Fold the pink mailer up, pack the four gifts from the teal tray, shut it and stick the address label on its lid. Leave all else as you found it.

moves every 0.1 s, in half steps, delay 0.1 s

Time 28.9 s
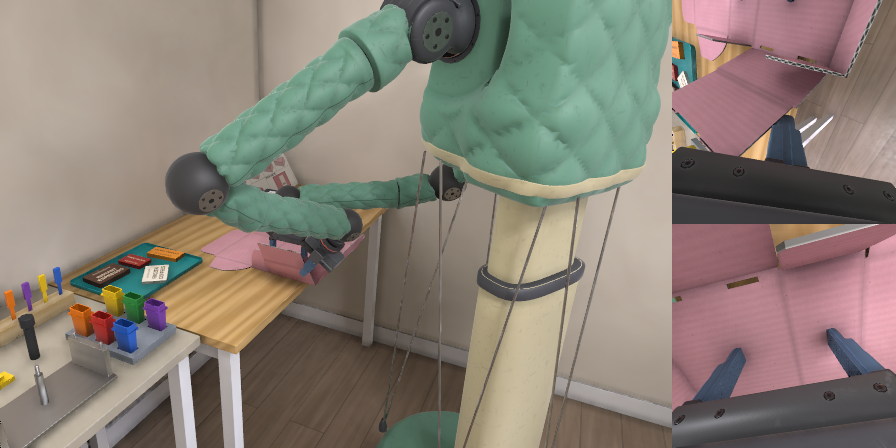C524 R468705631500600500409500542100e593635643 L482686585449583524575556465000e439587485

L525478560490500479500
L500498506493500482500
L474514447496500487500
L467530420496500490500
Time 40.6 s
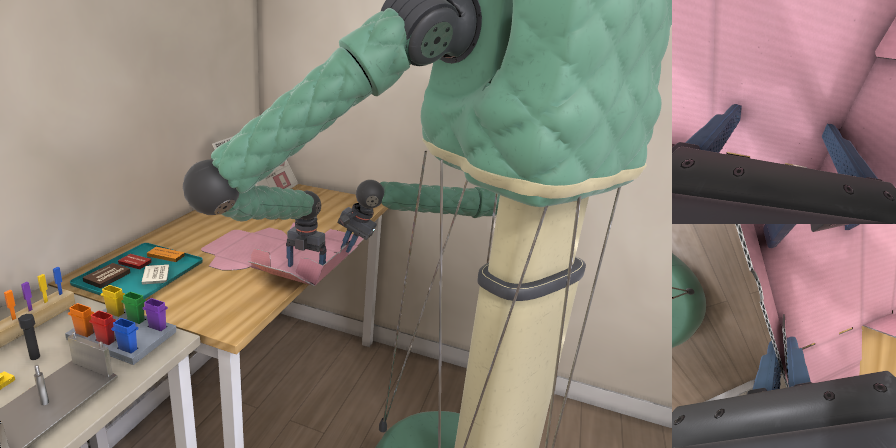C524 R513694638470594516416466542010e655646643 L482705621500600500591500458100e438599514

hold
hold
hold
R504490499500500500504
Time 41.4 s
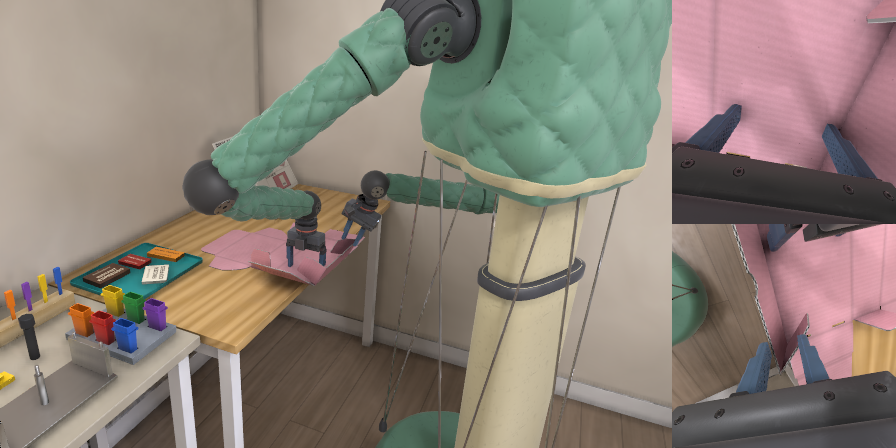C524 R516686637469594515416465541034e658645644 L482705621500600500591500458100e438599514

R567498569511500523500
R559516577511500523493
R547530582511500523500
R535542578511500523495
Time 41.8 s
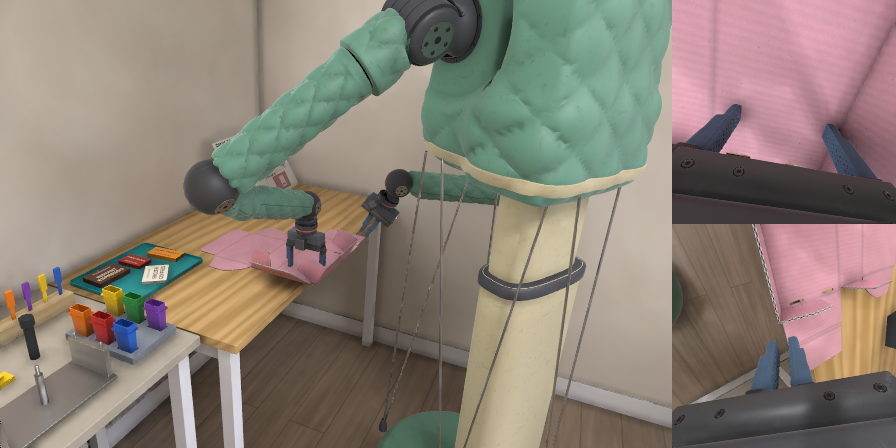C524 R529684651455586522423449538013e678639650 L482705621500600500591500458100e438599514

R526554575511500523500
R515562569511500523495
R502572559511500520500
R492574547510500518500
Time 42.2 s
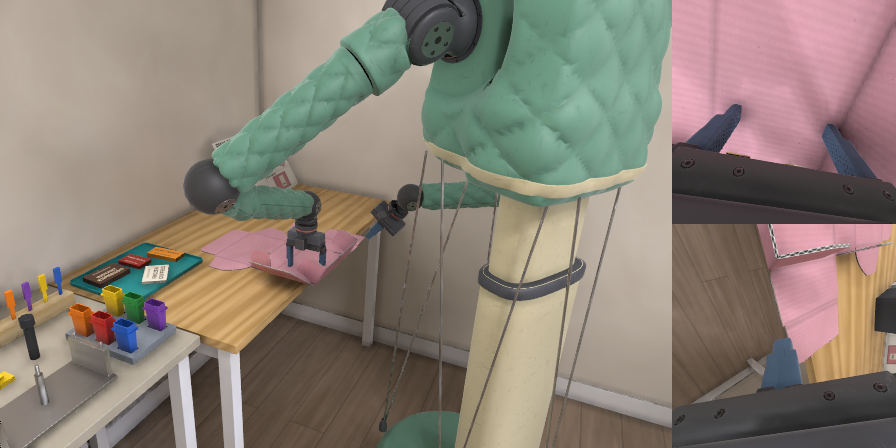C524 R533696666442576528432435534000e689635653 L482705621500600500591500458100e438599514

R493550527507500513500
R498518510
hold
hold
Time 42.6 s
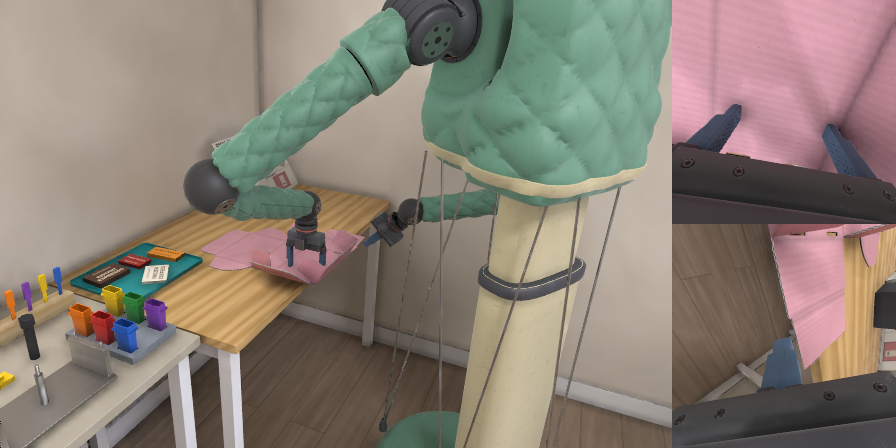C524 R532705671437571531436430531000e689636650 L482705621500600500591500458100e438599514

hold
R473526512
R450546524
R455524522
R479486513
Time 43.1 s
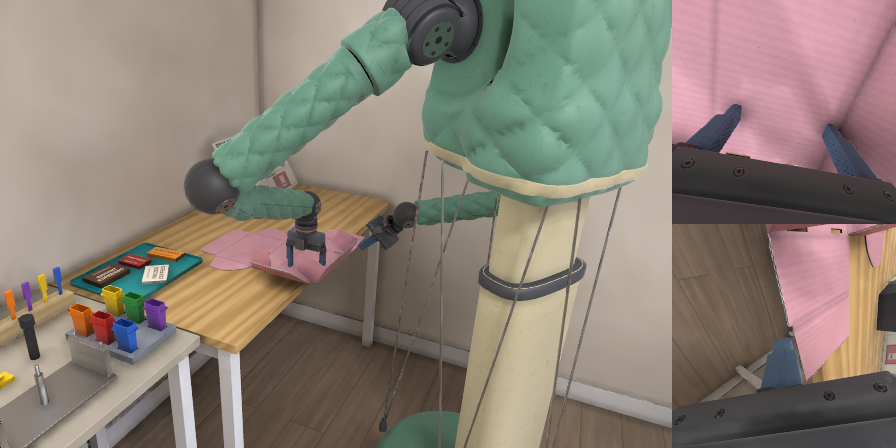C524 R528708673437571531436429531000e683638650 L482705621500600500591500458100e438599514

R497452503499500499500
R501438496497500497500
R497430486496500493500e496494518
R492424474494500489500e483496517
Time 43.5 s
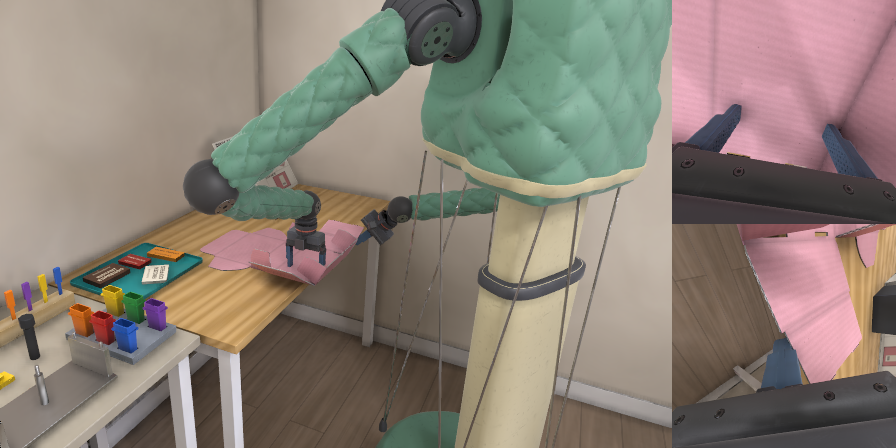C524 R524703675438572530435431532000e682637653 L482705621500600500591500459100e438599514

R483426463493500484500e466500519
R476430456492500480500
R469440443489500477500
R467450437488500476500
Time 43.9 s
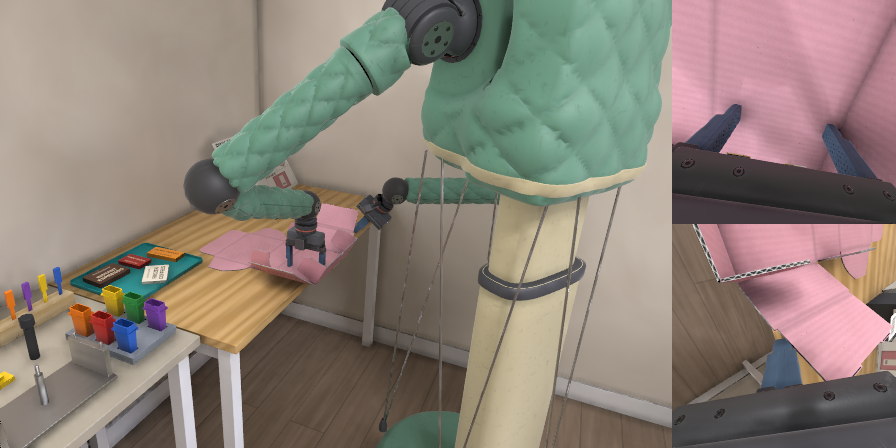C524 R521689668446580527428439535000e677637656 L482705621500600500591500459100e438599514

R465464433488500476500
R471478445488500476500
R500498497490500482500
R529514553493500487500
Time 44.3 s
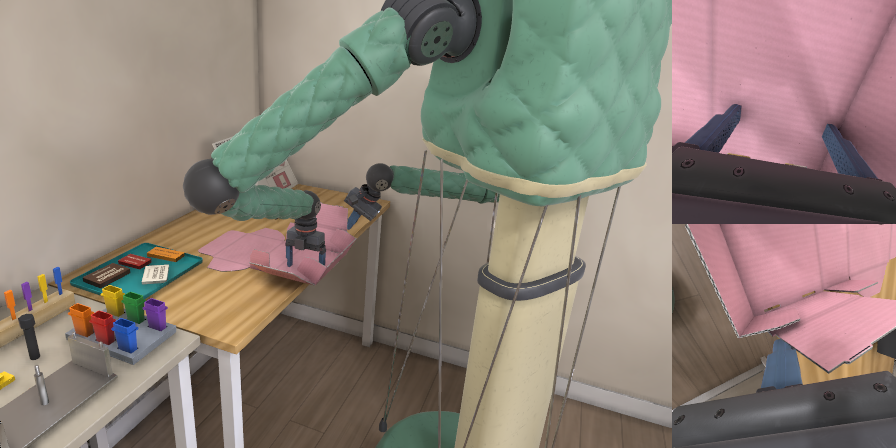C524 R515683656460590520419456539000e662640656 L482704621500600500591500459100e438599514

R547530571493500490500
R548538554493500490500
R552526519492500486500
R551500489492500483515
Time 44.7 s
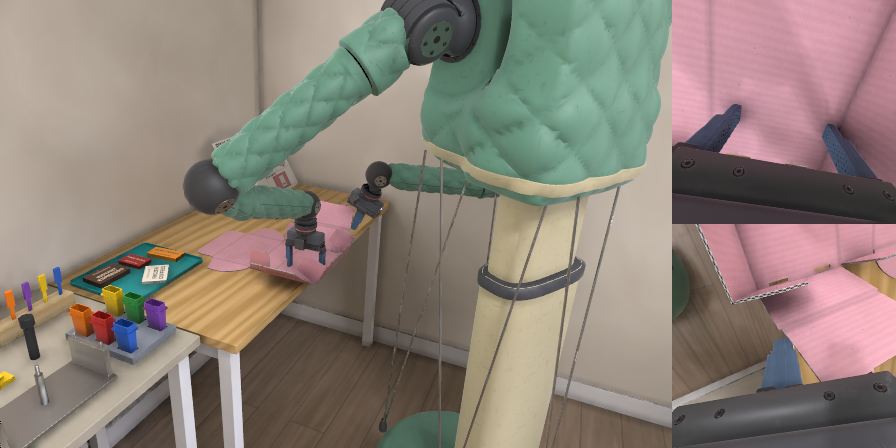C524 R522688667468594515416465541000e665637662 L482705621500600500591500459100e438599514

R527456473493500484500
R495422477493500487531
R459412490493500490500e423504516
R435424499492500489514
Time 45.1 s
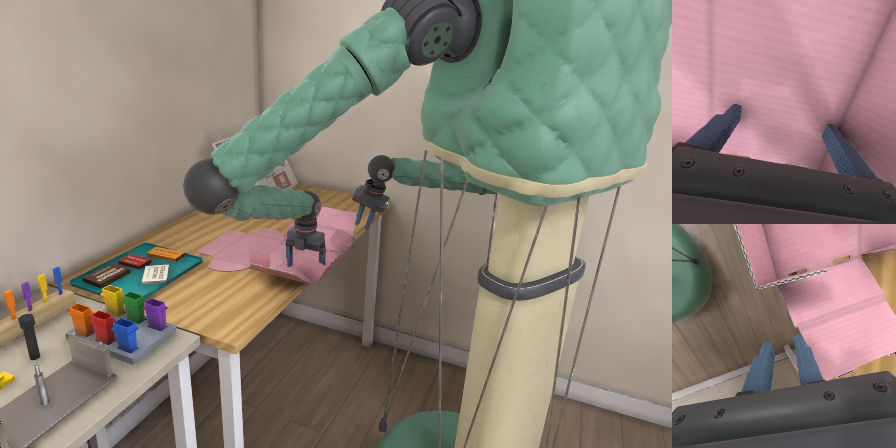C524 R527682664478597511413476543031e664636665 L482705621500600501591500459100e438599514

R416440506492500489500
R409456513492500489515 L504506496
R405472517493500490500 L504492496
R402482517493500490516 L507478501501502499500
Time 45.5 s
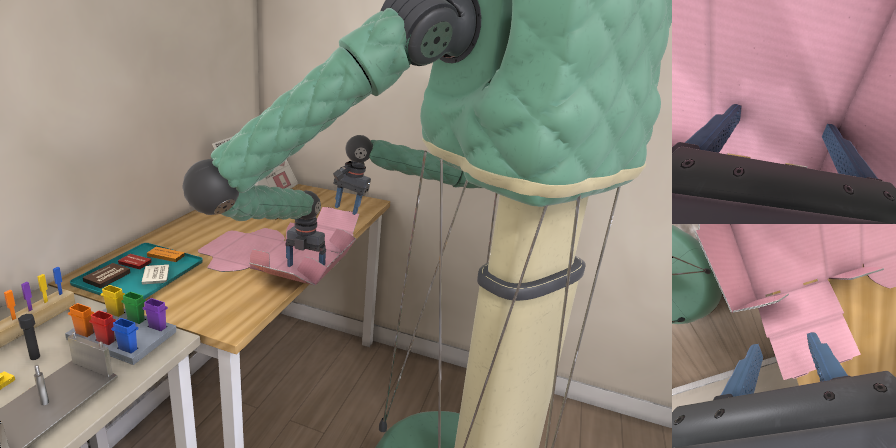C524 R513670664485599506412484544056e643636668 L482705621500600500591500459100e438599514

R402496517493500490500 L515474533513502493500
R406510516493500490517 L523482564526504489500
R412532513493500490500 L533490580531504486500
R421550511493498490517 L532494578531502486500
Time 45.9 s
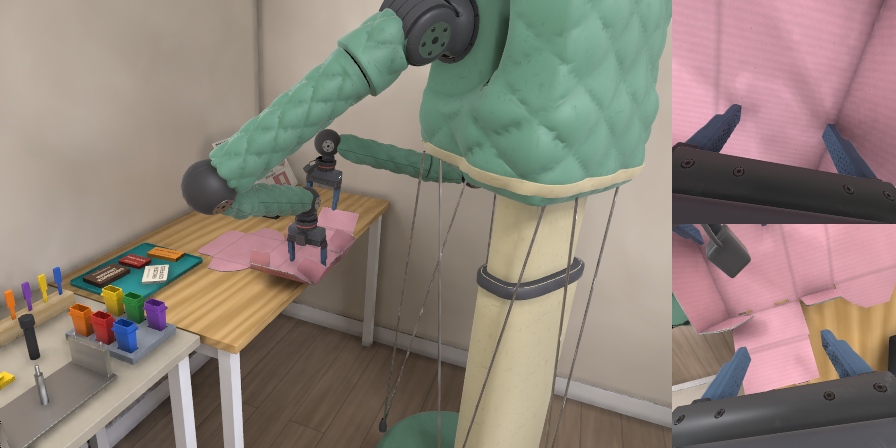C524 R490669669494600499411495544093e619632669 L484701627505600509590500457100e438599514

R439572504492500489500 L521502553521502490500
R462582498492500491500 L508512520
R484558496496500496500 L504518501
R499520499 L504518499
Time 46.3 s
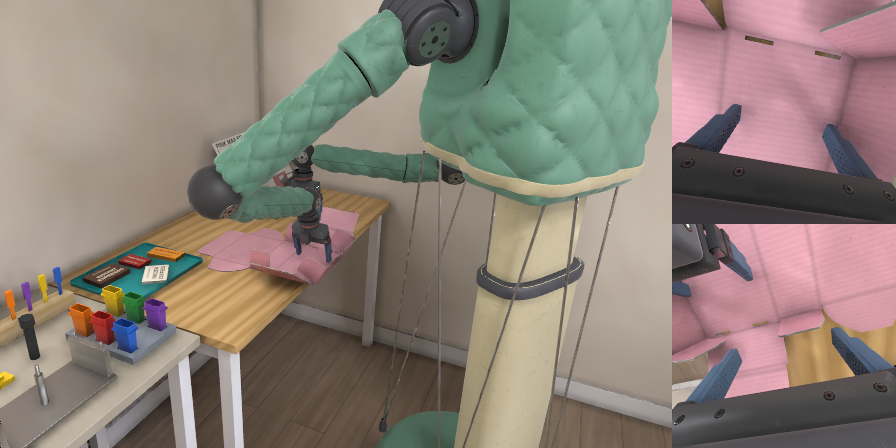C524 R477681670502600494410504544110e602629666 L488702638511597523590500456100e440603516

L504510499
hold
R503500500500500500500
hold
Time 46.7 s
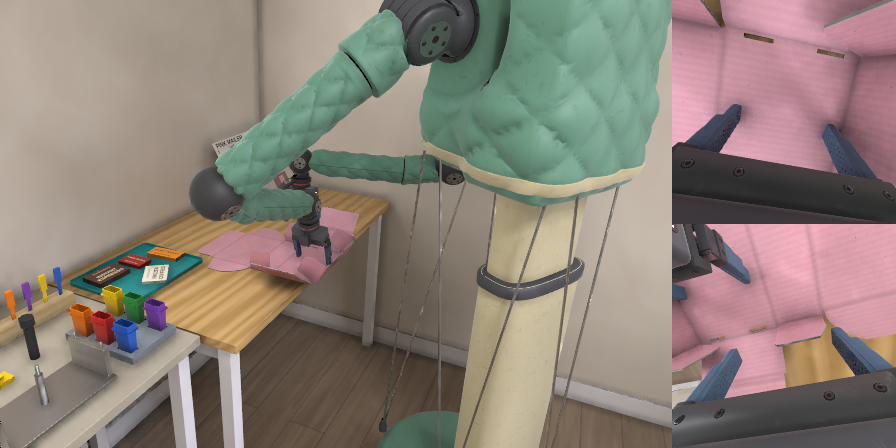C524 R476686670502600493410505544110e601629665 L488704638511597523590500456100e441603516

R499504499
R492540500500496500500
R486572500500492500500
R496558496
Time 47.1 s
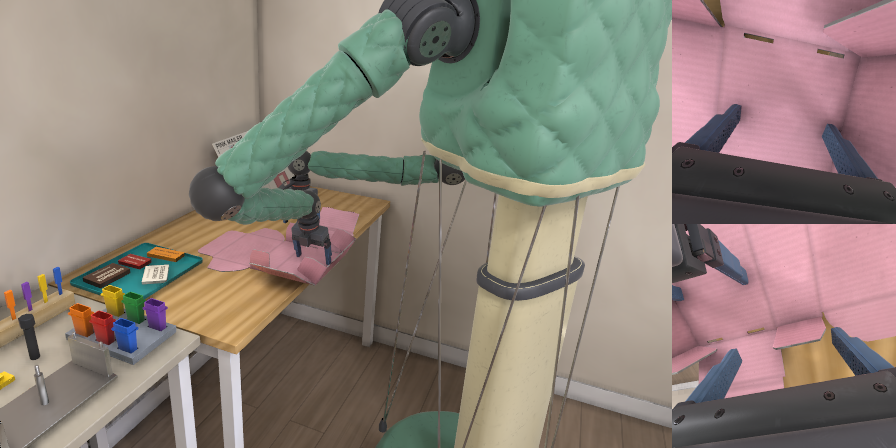C524 R475689670503600493410506543110e600629664 L488704638511597523590500456100e441603516

R511520492
R521492493500500500500e507506493 L504508499
R521480493499498499500
R521474490499498496500
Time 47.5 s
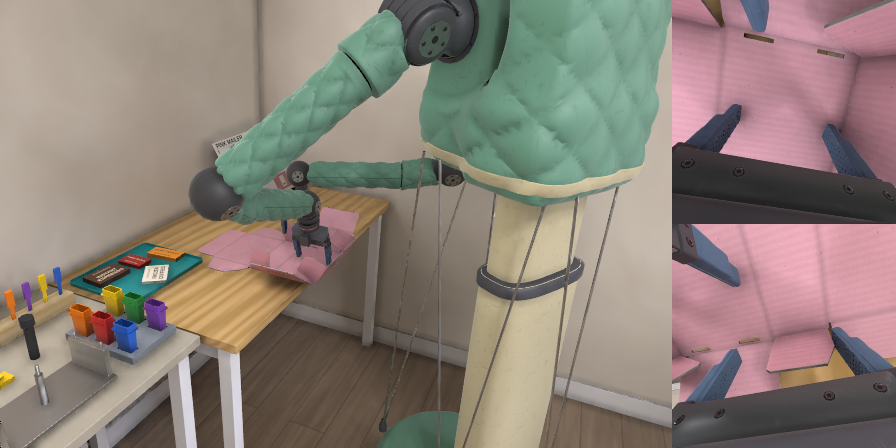C524 R475696669503600493409506541110e600630663 L488704638512597523589500455100e441603516

R524474490497500494500
R526472489496500490500 L501508499500498500500
R527472488494500489500
R530472485494500489500
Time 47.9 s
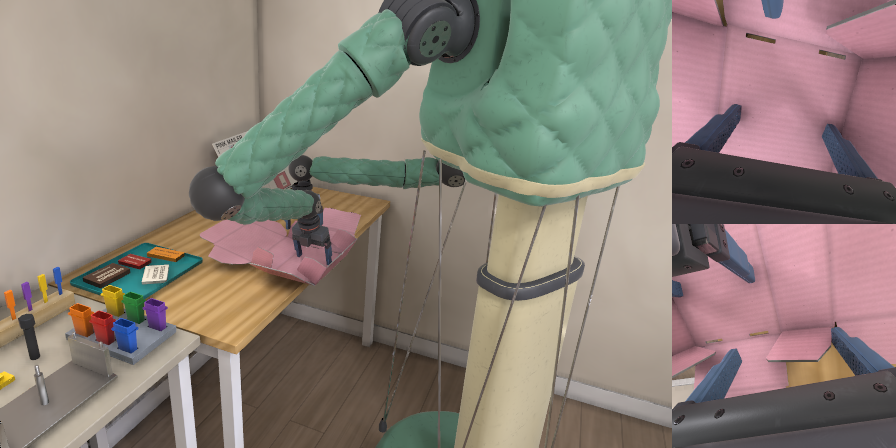C524 R478692668505600492409507540110e602630663 L488704638512597523589500455100e441603516

R536474485494500489500
R540474483494500486500
R540478483493500484500
R530488488493500487500
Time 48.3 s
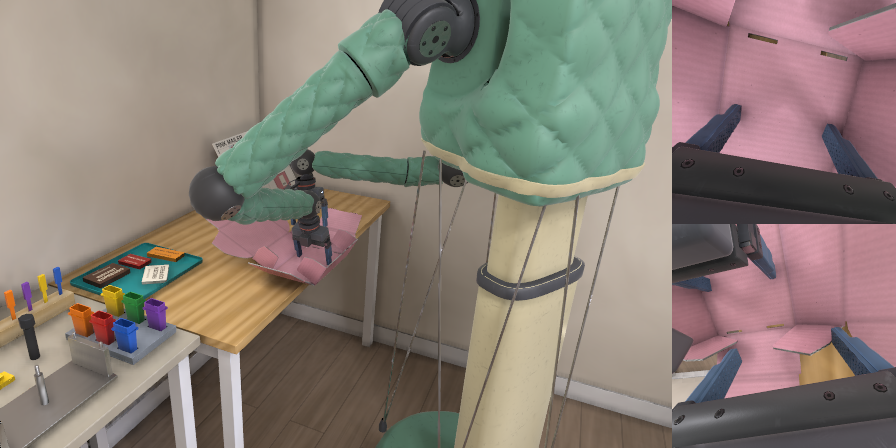C524 R483686665510599490409514540110e604630664 L488704638512597523589500455100e441603516

hold
R510502496
hold
R513502493497502494500
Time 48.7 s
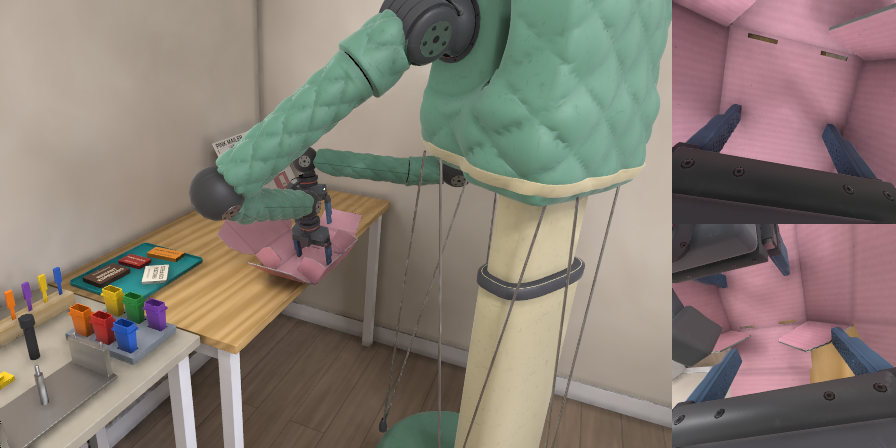C524 R486683664515598488410519539110e605631665 L488704638512597523589500455100e441603516

R533498485497504491500
R555496477494506489500
R561498474494506489500
R555506477
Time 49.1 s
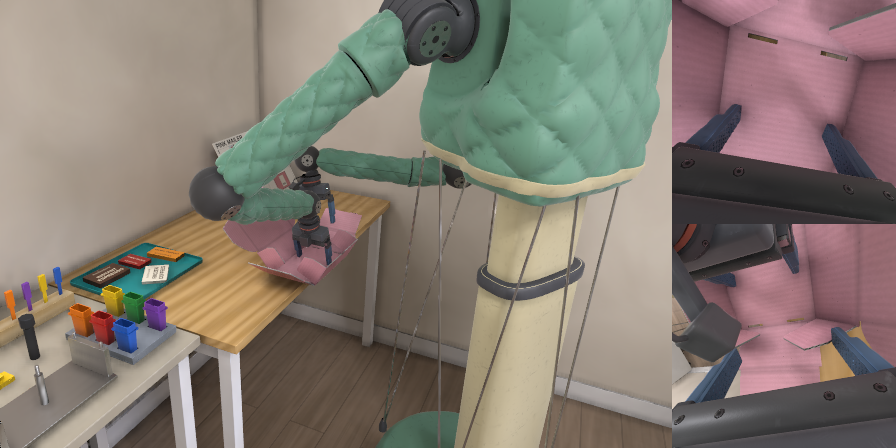C524 R491681662517598487411521541110e608632664 L488704638512597523589500455100e441603516

R541512479499500496500
R534516483500500500500
R526518486503500509500
R520520489505500517500
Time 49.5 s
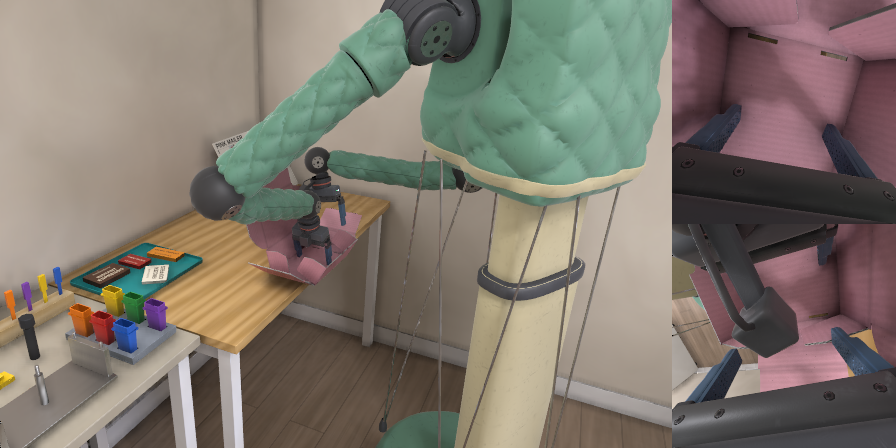C524 R499682658517598487412521542110e616635663 L488704638512597523589500455100e441603516

R517520492507500521500
R513520493505500520487
R501514499
R490518504500500503462
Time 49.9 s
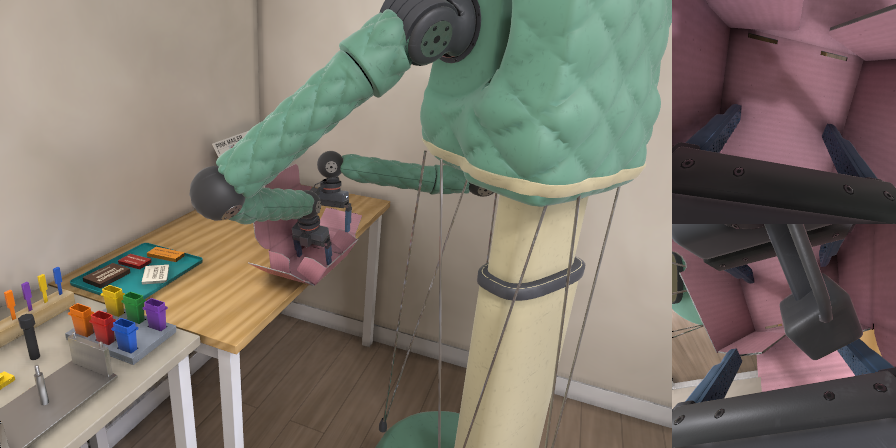C524 R501685657504600491410507543110e626637662 L488704638512597523589500455100e441603516

R483520508503500506500
R484518510506502509475
R491516506504502507500
L501506499500498500480
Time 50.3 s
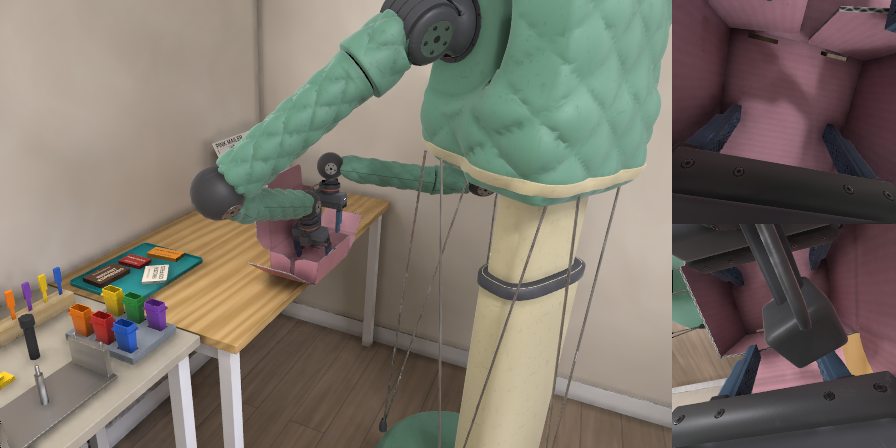C524 R498686658499600493410502543056e625637662 L488704638512597523589500455100e441603517

R503512500499500499500 L500488489
L499466479500498500460
R503512500 L499450473
L502442473500496500476
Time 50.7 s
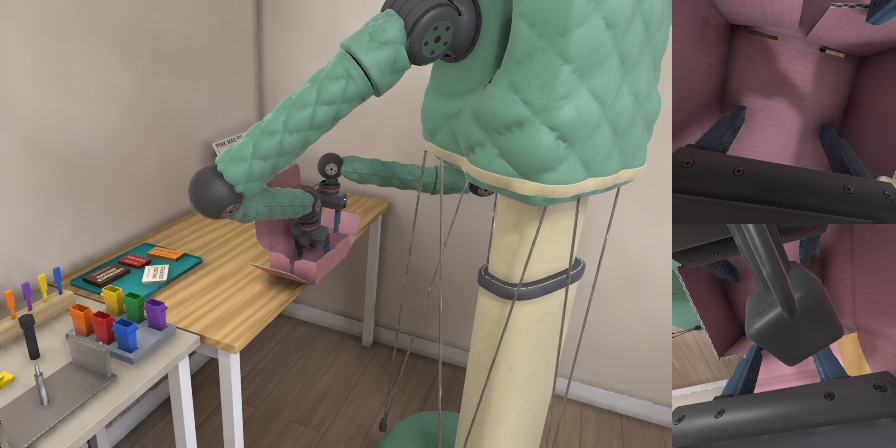C524 R498686658497600494410500543056e625637662 L488701636512597523590500456079e440601514

L507426476500486500500
L510408479501472501496
L509406472501464501500e488468465
L502416465501464501494
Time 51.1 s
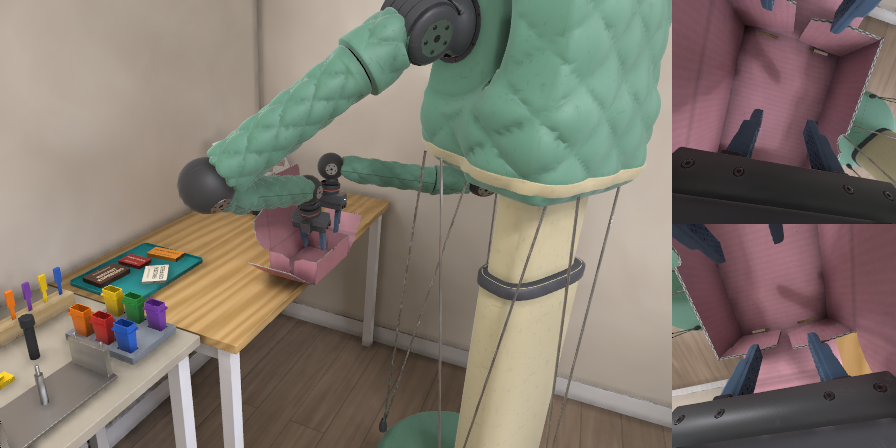C524 R498686658497600494410499543056e626637662 L488689632510596524592500462051e437596507

L493430456501464501500
L489440452503464500496
L482450445503464500500
L477458439501462501494
